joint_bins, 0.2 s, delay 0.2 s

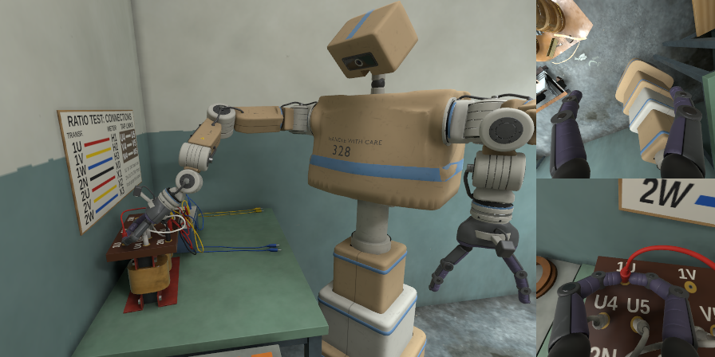R joints 96 29 -125 72 -43 -36 -112, 640 -396 195, 70 -36 -61, -44 -90 2, 7, tips 0 -12 130, 0 11 130. L joints 102 60 -104 142 -83 0 -71, 250 332 182, 0 0 -100, 47 -88 0, 126, tips 0 75 146, 0 -74 147. Torso joints 533. Base. Camera 880 400 531, -69 -69 -23, -70 71 -3

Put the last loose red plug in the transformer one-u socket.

131 128 130 129 123 128 130 0 128 128 128 128 127 129 128 128 128 128 128 128 128 255 128 128 128 128 128 128 128 128 128 128
